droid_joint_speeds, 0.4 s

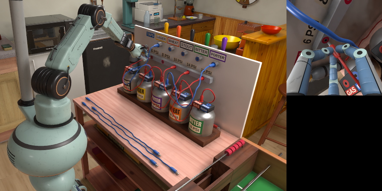R joints -27 43 81 -85 23 -80, 720 263 283, 79 -1 -61, -61 -1 -79, 9, tips 0 -10 144, 13 4 145, -13 5 145. Torso joints 311. Base. Camera -305 -945 844, 57 67 -47, 78 -63 3

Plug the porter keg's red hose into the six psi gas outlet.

[0.05, 0.01, -0.03, -0.02, -0.15, -0.08, 1.00, 0.000, 0.000, 0.000, 0.000, 0.000, 0.000, 0.000, 0.000, 0.000, 0.000, 0.000, 0.000, 0.000]
